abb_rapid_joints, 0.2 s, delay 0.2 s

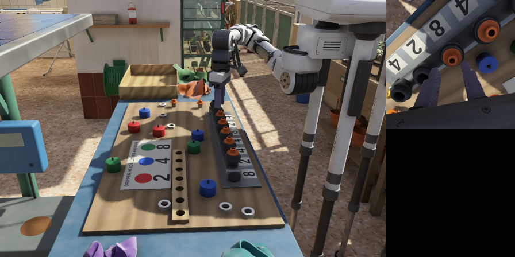R joints 72 103 -66 141 -64 94 -87, 517 12 134, 1 0 -100, 35 94 0, 33. Torso joints 582. Base. Camera 577 1125 548, 3 -91 -42, -100 -3 0
MoveAbsJ [71.9,102.9,-66.5,141.0,-64.0,93.9,-87.1], vmax, fine, tool0;
g_MoveTo 32.7;
Set_torso [581.7];
Set_base [0.0,0.0,0.0];

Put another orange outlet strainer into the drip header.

MoveAbsJ [78.7,101.9,-69.0,130.5,-67.5,97.4,-104.2], vmax, fine, tool0;
